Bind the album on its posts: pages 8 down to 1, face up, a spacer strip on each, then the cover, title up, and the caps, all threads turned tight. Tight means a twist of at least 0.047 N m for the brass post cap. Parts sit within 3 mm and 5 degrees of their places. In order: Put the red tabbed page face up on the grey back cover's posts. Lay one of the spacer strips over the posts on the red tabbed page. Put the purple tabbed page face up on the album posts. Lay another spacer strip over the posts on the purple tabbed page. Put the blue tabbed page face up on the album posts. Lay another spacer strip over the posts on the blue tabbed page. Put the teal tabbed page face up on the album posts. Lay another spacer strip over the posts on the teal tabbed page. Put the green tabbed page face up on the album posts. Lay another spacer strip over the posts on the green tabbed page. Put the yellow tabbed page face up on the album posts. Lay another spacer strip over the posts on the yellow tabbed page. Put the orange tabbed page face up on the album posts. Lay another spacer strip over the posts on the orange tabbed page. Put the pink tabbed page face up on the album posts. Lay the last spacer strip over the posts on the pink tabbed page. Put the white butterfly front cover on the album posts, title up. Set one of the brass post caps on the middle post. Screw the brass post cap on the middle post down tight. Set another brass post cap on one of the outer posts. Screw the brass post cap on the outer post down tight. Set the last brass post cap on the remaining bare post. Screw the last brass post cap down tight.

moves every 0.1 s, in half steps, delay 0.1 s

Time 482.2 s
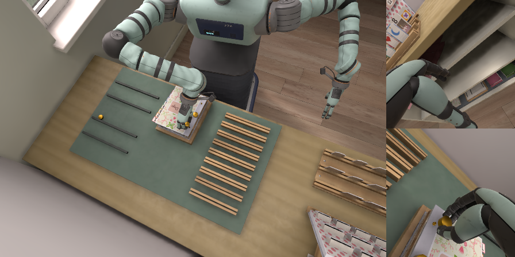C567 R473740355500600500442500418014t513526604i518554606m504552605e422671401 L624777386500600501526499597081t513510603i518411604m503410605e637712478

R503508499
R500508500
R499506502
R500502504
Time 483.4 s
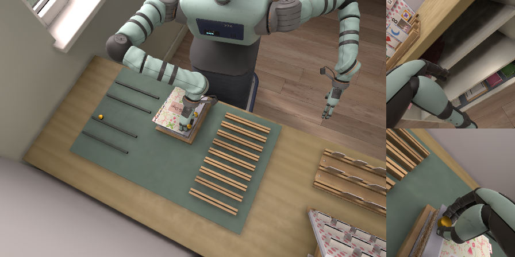C567 R475744355500600500439500421014t513525604i518553605m504552605e424673399 L624777386500600501526499597081t513510603i518411604m503410605e637712478

R499496502500592500500
R499496502499604502500
R499496502499606502500e562522477
R496496502500606500500
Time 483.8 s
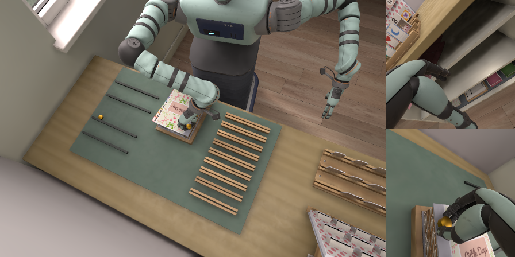C567 R475744354500600500404500471014t513525605i518553605m504552605e436674395 L624777386500600501526499597081t513510603i518411604m503410605e637712478

R496496502500606500500
R498496503500606500500
R498496503500606500500
R498496503500606500500
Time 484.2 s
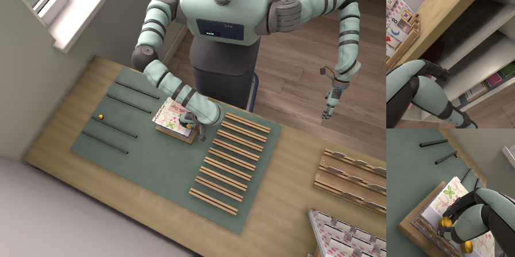C567 R475744354500600500414500551014t512525605i518552605m504552605e445680392 L624777386500600501526499597081t513510603i518411604m503410605e636712478

R499496502500606500500e497532498
R499496502500606500500
R498496503499606502500t503512497i499493498
R496496502499606502500
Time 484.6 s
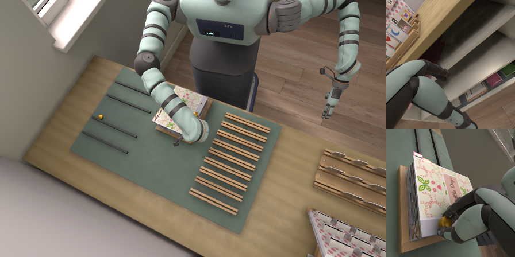C567 R475744354500600500478500598014t512526604i518553605m504552605e443688391 L624777386500600501526499597081t513510603i518411604m503410605e636712478

R496496502498606499500
R495496504498606499500
R495496504500608500500e436596542
R498496503500608500500
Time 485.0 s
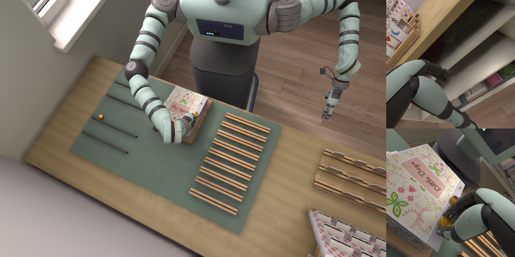C567 R474744354500600500556500583014t513526605i518553606m504552605e428704395 L624777386500600501526499597081t513510603i518411604m503410605e636712478

R498496503498608499500
R498496503497608501500
R498496503498604499500e482584550
R499496502497578498500
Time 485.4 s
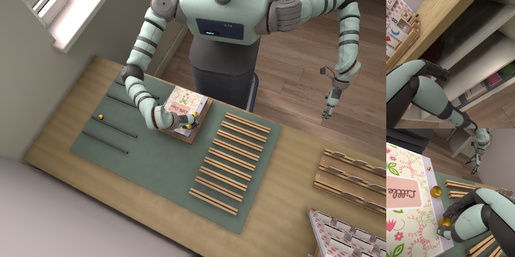C567 R474744355499600501599501516014t513526605i518554606m504553605e418724407 L624777386500600501526499597081t513510603i518411604m503410605e637712478

R499496502497548501500
R499496502497524501500
hold
hold
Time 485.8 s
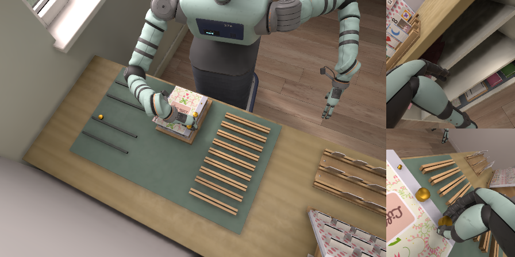C567 R474744355500600501596500474014t513527605i518554606m504553605e417733412 L624777386500600501526499597081t513510603i518411604m503410605e637712478

Rt501508498i500493498m500497499
Rt500503499i500497499m500499499
Rt500499500i500501500m500501500
Rt500499500i500501500m500502500
Rt500498500i500502500m500502500
Rt500498500i500502500m500502500
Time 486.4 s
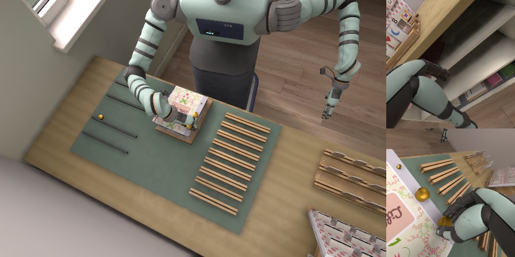C567 R474744355500600500596500474018t513525605i518556606m504555606e417733412 L624777386500600501526499597081t513510603i518411604m503410605e637712478

Rt500494500i499505500m500505500
Rm500504500
Ri500502500
Rt499499500
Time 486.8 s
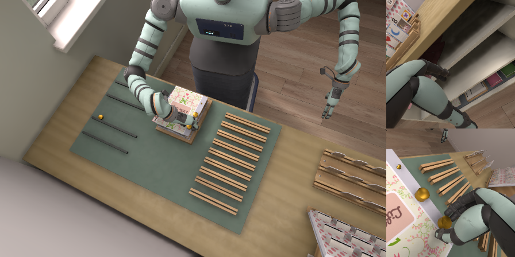C567 R474744355500600500597500474027t513520605i517561606m504559606e417733412 L624777386500600501526499597081t513510603i518411604m503410605e637712478

R498496503500498500500i500499500
R499496502500486500500
R501498503500470500500
R501498503500440500500
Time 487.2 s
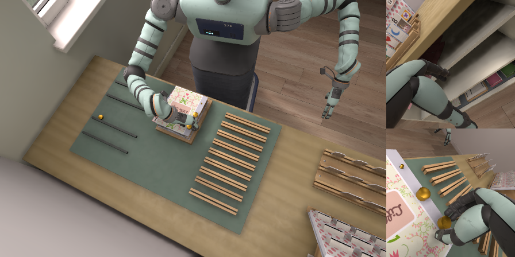C567 R474744355500600500598500481028t513519605i517560606m504559606e417732412 L624777386500600501526499597081t513510603i518411604m503410605e637712478

R501496503500412500500
R499496502500402500500
R499496502500400500500e536416450
R498496503500400500500
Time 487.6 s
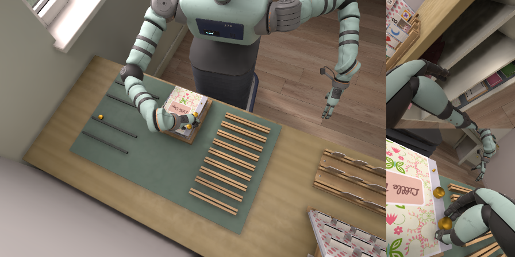C567 R474744355500600500590500545028t512519605i517560606m504559606e419719404 L624777386500600501526499597081t513510603i518411604m503410605e637712478

R498496503498400499500
R499494502498400499500
R499496502498400499500
R499496502497400501500
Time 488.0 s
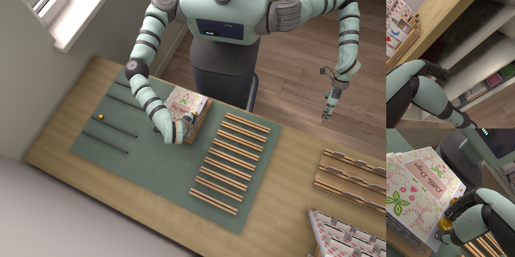C567 R474744355500600500534500594028t512519605i517560606m504559606e431700394 L624777386500600501526499597081t513510603i518411604m503410605e637712478

R499496502499398502500
R498498503500398500500
R498498503500400500500
R498498503500400500500e519466503
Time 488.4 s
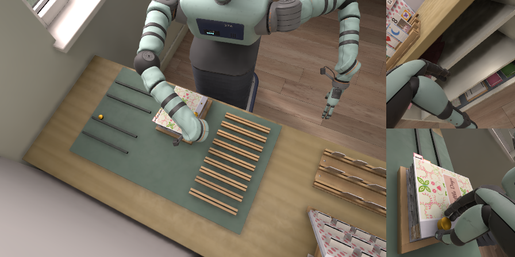C567 R474744354500600500459500591028t512519605i517560606m504559606e444685391 L624777386500600501526499597081t513510603i518411604m503410605e636712478

R498498503500400500500
R499498502500400500500
R501496503500400500500
R501496503498400499500
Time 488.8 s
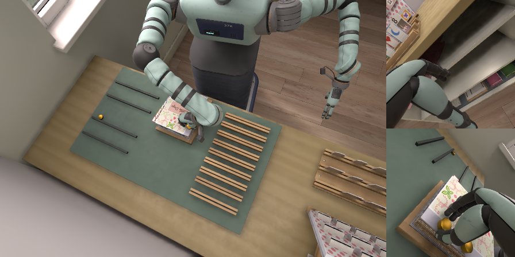C567 R474744354500600500407500537028t512519605i517560606m504559606e446677392 L624777386500600501526499597081t513510603i518411604m503410605e637712478

R498496503498402499500e461476513
R498496503500402500500
R499498502500402500500
R499498502500402500500
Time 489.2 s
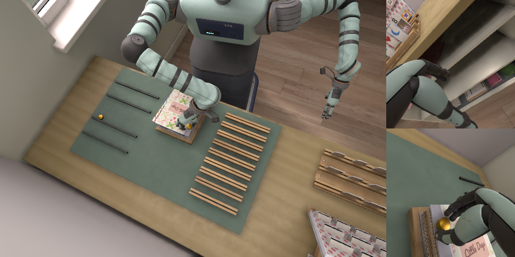C567 R474744354500600500407500462028t512519605i517560606m504559606e438670395 L624777386500600501526499597081t513510603i518411604m503410605e637712478

R501496503501402498500e429500526
R501496503501402498500
R498498503499400497500
R498496503499402497500
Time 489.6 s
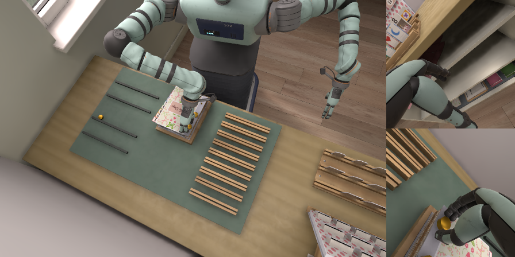C567 R475744355499600500460500409028t512519605i517560606m504559606e423669401 L624777386500600501526499597081t513510603i518411604m503410605e637712478

R498496503501406498500
R497498501500428500500
R498496499499456497500
R498496499499478497500
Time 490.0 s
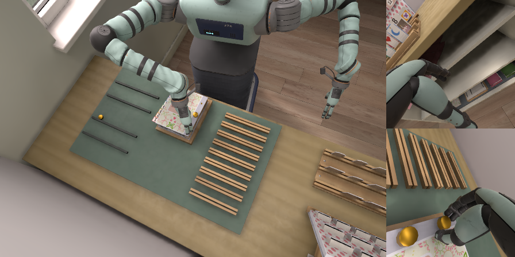C567 R475743355499600500520500402028t512519605i517560606m504559606e409672409 L624777386500600501526499597081t513510603i518411604m503410605e637712478

hold
hold
hold
Rt500506500i500492500m500494500
hold
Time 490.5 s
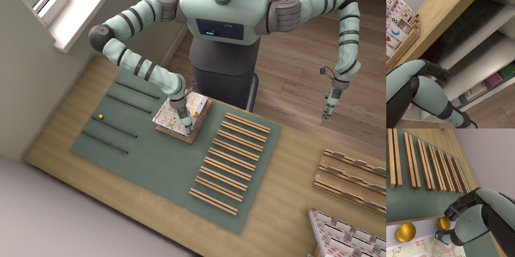C567 R475743355500600500526500403028t512519605i517560606m504559606e407672411 L624777386500600501526499597081t513510603i518411604m503410605e637712477

Rt500506500i500492500m500494500
Rt500506500i500497499m500494500
Rt500501500m500494500
Rt500503499i500494498m500499499
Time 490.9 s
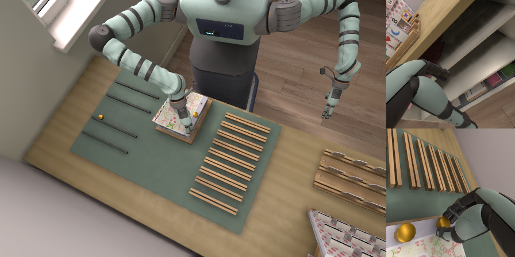C567 R475743354500600500526500403017t512524605i517554607m504553606e407672411 L624777386500600501526499597081t513510603i518411604m503410605e637712478

Rt501507498i500491498m500499498
Rt501512497i500489498m500498498
Rt501514496i499488497m500496498
Rm500496499
R498498503500508500500t502513496
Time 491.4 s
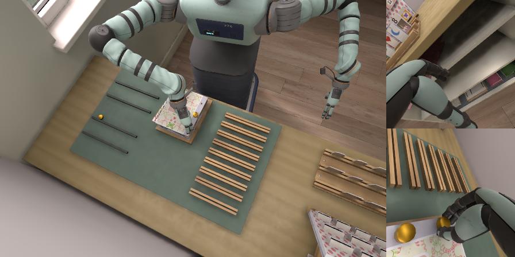C567 R475743354500600500526500403015t512525605i518553607m503552605e407672411 L624777386500600501526499597081t513510603i518411604m503410605e637712478

R498498503500520500500
R498498503500544500500
R499496502500494500500
hold
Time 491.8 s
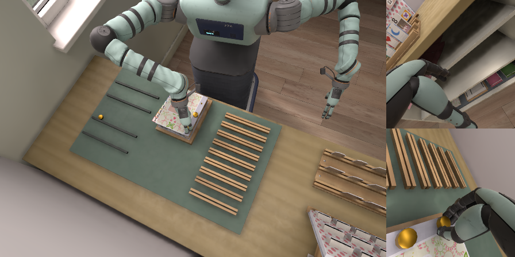C567 R474744355500600500508500400014t513525605i518553607m503551605e409672409 L624777386500600501526499597081t513510603i518411604m503410605e637712478

hold
hold
hold
R498498503498514499500
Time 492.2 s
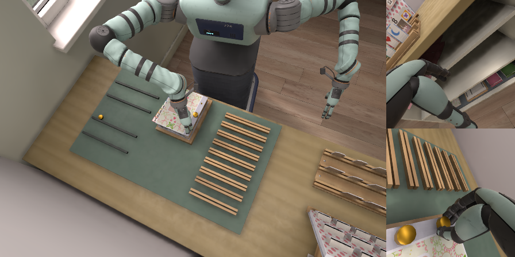C567 R475743354500600500521500402014t513525605i517553607m503551605e408672410 L624777386500600501526499597081t513510603i518411604m503410605e637712478

R498498503498532499500
R500498504500560500500
R500498504502588501500
R499498502499600502500
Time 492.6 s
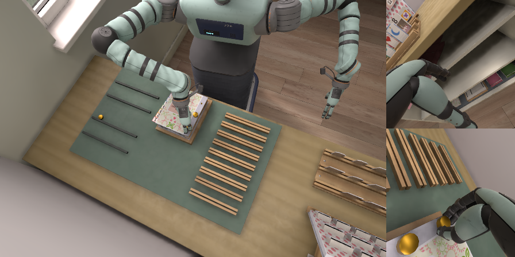C567 R474744355501600500496500400014t513525605i518553607m503551605e412672407 L624777386500600501526499597081t513510603i518411604m503410605e637712478

R499496502499602502500
R498496503500602500500
R496498502500602500500
R497498501501602503500
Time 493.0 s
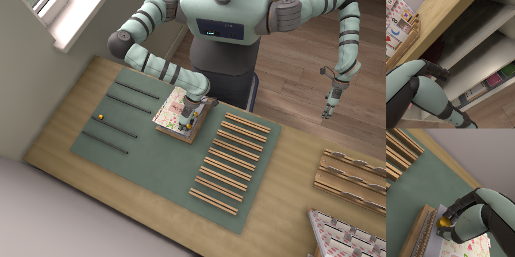C567 R475744355501600500428500431014t513525605i518553607m503551605e428669399 L624777386500600501526499597081t513510603i518411604m503410605e637712478

R499498502501600503500t500513496m500499499
R498498503500600500500
R496498502500600500500
R498496503499600502500e532536487
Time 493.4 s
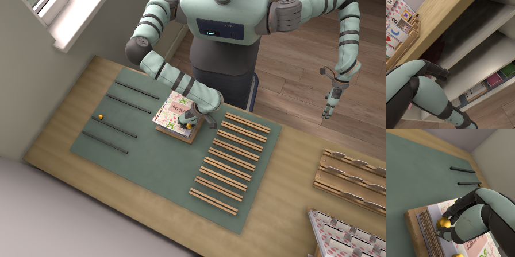C567 R474744355500600500400500502015t512524605i517552606m503551605e442673394 L624777386500600501526499597081t513510603i518411604m503410605e637712478

R498496503499600502500
R498498503500600500500
R498498503500598500500
R498498503500598500500
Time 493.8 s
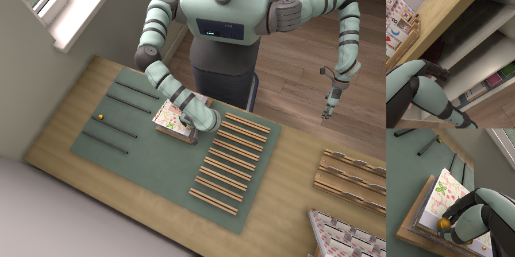C567 R474744355500600500430499571015t511524605i517552606m503551605e447680391 L624777386500600501526499597081t513510603i518411604m503410605e637712478

R498496503498600499500t504514497
R498496503498600499500e450560504
R495498504500600500500
R495498504500600500500
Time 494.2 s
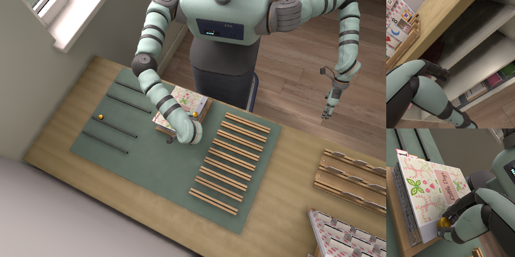C567 R475744355500600500499500600015t511524605i517552606m503551605e439691392 L624777386500600501526499597081t513510603i518411604m503410605e636712478

R498498503500600500500
R498498503500602500500e439594537
R497498505500602500500
R498498503498600499500
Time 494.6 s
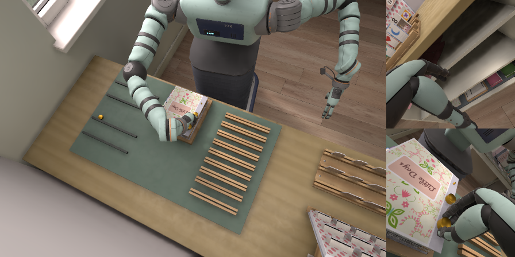C567 R475744355500600501569500573015t511525605i517552606m503552605e425709397 L624777386500600501526499597081t513510603i518411604m503410605e636712478

R498498503498602499500
R498498503498602499500e482586550
R498498503498602499500
R498498503497600501500m501495499
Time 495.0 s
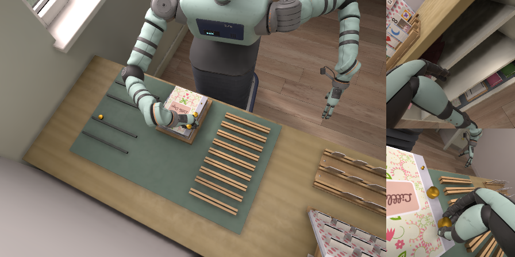C567 R474744355500600501600500504015t511526605i517553607m503553605e417728408 L624777386500600501526499597081t513510603i518411604m503410605e637712478

R499498502497596501500e486534534
R501496503498574499500e479508522
R500496504498546499500
R500498504497522501500
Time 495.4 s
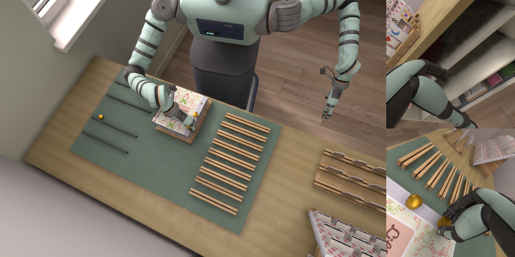C567 R474744355500600501580500440014t512526605i518554607m504553606e414736416 L624777386500600501526499597081t513510603i518411604m503410605e637712478

hold
R501496503
hold
Rt502508498i500490497m500497499
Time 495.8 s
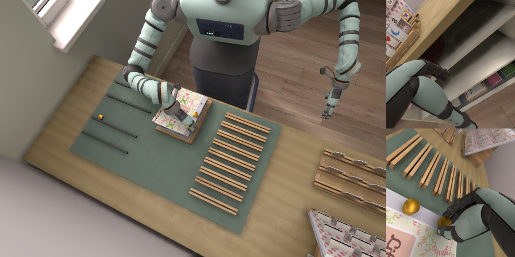C567 R474744355501600500573500432014t513526605i518554607m504552606e414736416 L624777386500600501526499597081t513510603i518411604m503410605e637712478

Rt500503499i500497499m500499499
Rt500499500i500501500m500501500
Rt500499500i499501500m500502500
Rt500498500i499502500m500502500
Rt500498500i500502500m500503500
R499496502500500500500t500495500i500506499m500505500
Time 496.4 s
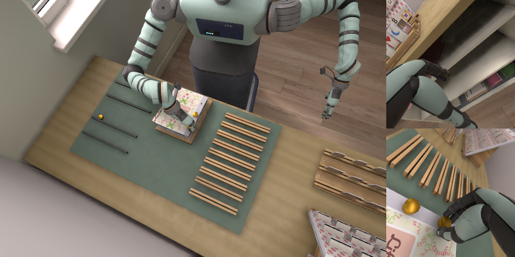C567 R474744355500600500573500432019t512524605i517557607m503555606e414736416 L624777386500600501526499597081t513510603i518411604m503410605e637712478

Rt500495500m500505500
Ri500503499m500503500
R500498504i500500499
R500498504500498500500i500498500
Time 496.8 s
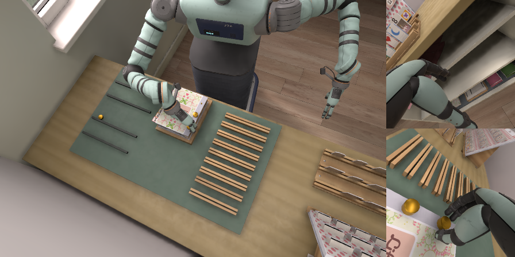C567 R474744355500600500573500432029t512519605i517561606m503560606e414736416 L624777386500600501526499597081t513510603i518411604m503410605e637712477

R499498502500486500500t501500500
R499498502500468500500i500499500
R499498502500440500500
R498498503500414500500
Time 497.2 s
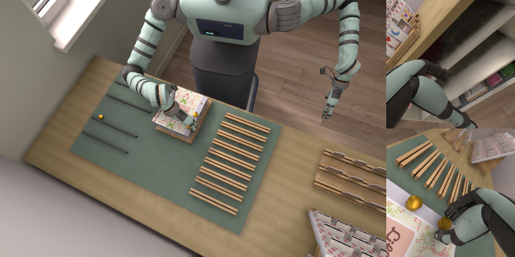C567 R474744355500600500584500446028t513519605i517559606m503560606e414735416 L624777386500600501526499597081t513510603i518411604m503410605e637712478

R497496501500402500500
R499496502500398500500
R499496502498398499500
R499496502498398499500e539424449
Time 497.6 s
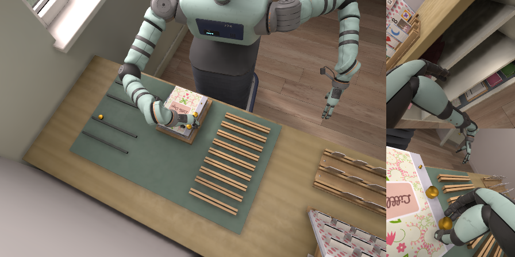C567 R474744355500600501598500518028t513519605i517559605m503560606e415723408 L624777386500600501526499597081t513510603i518411604m503410605e637712478

R499496502500400500500
R499496502500398500500
R499496502498398499500
R499496502498400499500
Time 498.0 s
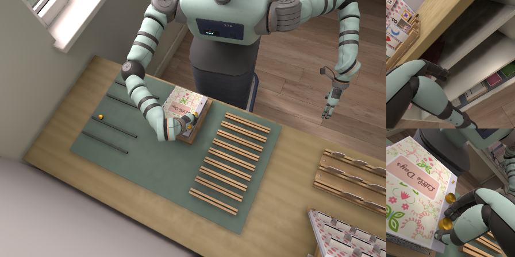C567 R474744355500600501558499582028t513519605i517559605m503560606e425705397 L624777386500600501526499597081t513510603i518411604m503410605e637712478

R498496503500400500500
R498496503497398501500
R499498502497398501500
R499498502500398500500
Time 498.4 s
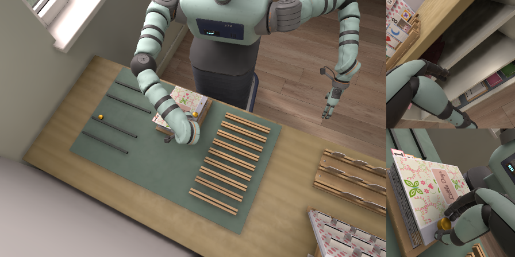C567 R474744355500600500485500599028t513519605i517559605m503560606e440689391 L624777386500600501526499597081t513510603i518411604m503410605e637712478

R498498503500398500500e531460500
R498498503500398500500
R500498504500398500500
R501496503500398500500e487468509
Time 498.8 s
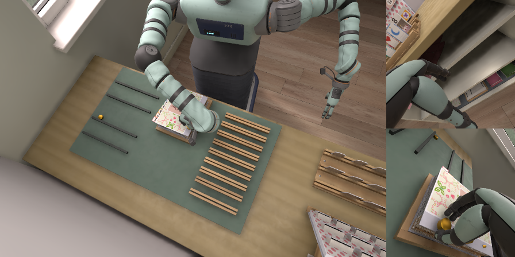C567 R474744354500600500420500560028t513519605i517559605m503560606e447679392 L624777386500600501526499597081t513510603i518411604m503410605e637712478

R499496502500398500500
R499498502500400500500
R499496502498402499500
R500496504498402499500
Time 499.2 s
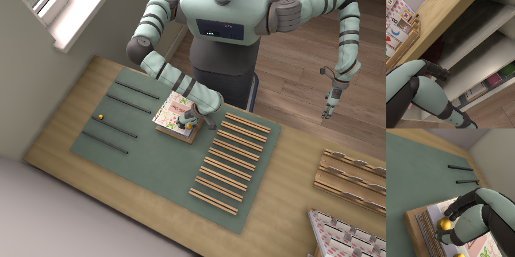C567 R474744354499600500401499486028t513519605i517559605m503560606e442671394 L624777386500600501526499597081t513510603i518411604m503410605e637712478

R500498504500400500500e439490521
R499498502500400500500
R499498502501400498500
R498498503501400498500
